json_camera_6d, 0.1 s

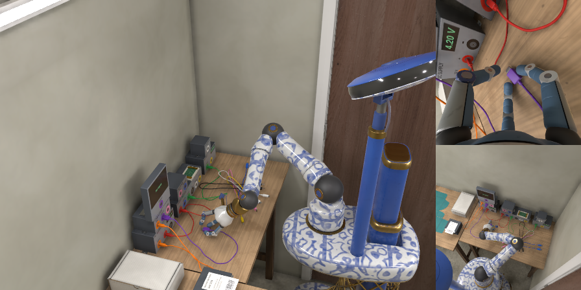R -49 347 1923, -69 50 52, 69 68 25, 33, tips 0 -24 147, 21 12 147, -22 12 147. Base. Camera 2189, -4 -84 -54
{"arm": {"position": [-0.049, 0.347, 1.923], "rotation": [0.231, -0.531, 0.815, 0.689, 0.681, 0.248], "gripper": 0.033, "thumb": [0.000, -0.024, 0.147], "index": [0.021, 0.012, 0.147], "middle": [-0.022, 0.012, 0.147]}, "base": [0.000, 0.000, 0.000]}

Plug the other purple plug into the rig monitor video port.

{"arm": {"position": [-0.049, 0.350, 1.926], "rotation": [0.231, -0.530, 0.816, 0.688, 0.682, 0.248], "gripper": 0.033, "thumb": [0.000, -0.024, 0.146], "index": [0.021, 0.012, 0.147], "middle": [-0.022, 0.012, 0.147]}, "base": [0.000, 0.000, 0.000]}
